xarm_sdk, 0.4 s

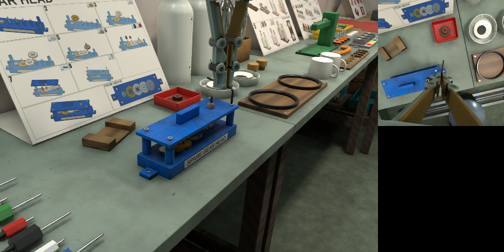R 823 167 119, -3 1 -100, -36 -93 0, 3. Base. Camera 464 774 331, 53 -73 -42, -80 -60 4
arm.set_servo_cartesian([823.3, 166.7, 119.1, -180.0, 2.1, -21.2])
arm.set_gripper_position(12)
base.move(0.0, 0.0, 0.0)

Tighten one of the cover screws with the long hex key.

arm.set_servo_cartesian([816.4, 157.5, 119.5, -179.8, 1.5, -39.4])
arm.set_gripper_position(2)
